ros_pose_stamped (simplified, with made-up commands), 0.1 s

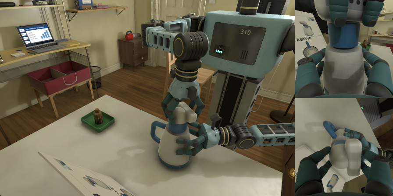R 493 27 186, 0 0 -100, -88 47 0, 59, tips 19 -36 130, 19 39 131, -19 41 131, -19 -34 131. L 494 27 102, 70 -71 0, -71 -70 -1, 69, tips 19 42 131, 19 -43 131, -19 -56 131, -19 56 131. Base. Camera 882 264 522, -61 -60 -52, -71 71 1
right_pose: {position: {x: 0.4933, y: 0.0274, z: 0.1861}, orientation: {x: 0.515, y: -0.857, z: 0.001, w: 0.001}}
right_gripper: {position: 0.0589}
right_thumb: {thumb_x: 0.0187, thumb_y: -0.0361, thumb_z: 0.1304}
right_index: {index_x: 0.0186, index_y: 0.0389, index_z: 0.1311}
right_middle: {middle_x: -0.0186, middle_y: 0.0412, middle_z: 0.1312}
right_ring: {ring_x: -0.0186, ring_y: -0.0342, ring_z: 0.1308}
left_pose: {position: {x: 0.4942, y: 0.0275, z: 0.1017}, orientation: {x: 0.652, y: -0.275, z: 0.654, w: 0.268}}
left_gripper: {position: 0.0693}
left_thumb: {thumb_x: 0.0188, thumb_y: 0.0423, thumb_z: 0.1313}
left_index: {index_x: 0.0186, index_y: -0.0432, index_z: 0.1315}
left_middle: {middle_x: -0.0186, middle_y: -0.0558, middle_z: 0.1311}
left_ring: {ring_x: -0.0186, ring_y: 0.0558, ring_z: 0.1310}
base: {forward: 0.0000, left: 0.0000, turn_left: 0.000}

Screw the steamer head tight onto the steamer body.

right_pose: {position: {x: 0.4945, y: 0.0269, z: 0.1856}, orientation: {x: 0.229, y: -0.973, z: 0.007, w: 0.004}}
right_gripper: {position: 0.0442}
right_thumb: {thumb_x: 0.0183, thumb_y: -0.0123, thumb_z: 0.1248}
right_index: {index_x: 0.0186, index_y: 0.0005, index_z: 0.1201}
right_middle: {middle_x: -0.0186, middle_y: 0.0009, middle_z: 0.1203}
right_ring: {ring_x: -0.0186, ring_y: 0.0033, ring_z: 0.1173}
left_pose: {position: {x: 0.4946, y: 0.0272, z: 0.1012}, orientation: {x: 0.653, y: -0.272, z: 0.653, w: 0.269}}
left_gripper: {position: 0.0544}
left_thumb: {thumb_x: 0.0194, thumb_y: 0.0153, thumb_z: 0.1273}
left_index: {index_x: 0.0176, index_y: -0.0022, index_z: 0.1225}
left_middle: {middle_x: -0.0196, middle_y: -0.0178, middle_z: 0.1301}
left_ring: {ring_x: -0.0196, ring_y: 0.0198, ring_z: 0.1300}
base: {forward: -0.0001, left: 0.0000, turn_left: 0.000}
